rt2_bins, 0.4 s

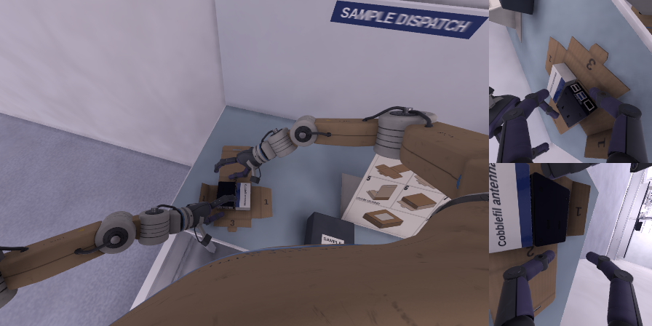R 414 -58 69, 18 73 -66, 17 64 75, 50, tips 0 -34 146, 0 33 147. L 301 -31 43, 20 -74 -65, -17 62 -76, 64, tips 0 38 145, 0 -43 147. Base. Head -18 57. Camera 82 -21 643, 52 -17 -84, -31 -95 0

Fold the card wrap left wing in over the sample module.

0 124 137 117 131 126 157 153 128 128 128 128 128 128 128 128 128 128 128 128 103 128 132 128 128 128 128 128 128 128 128 128
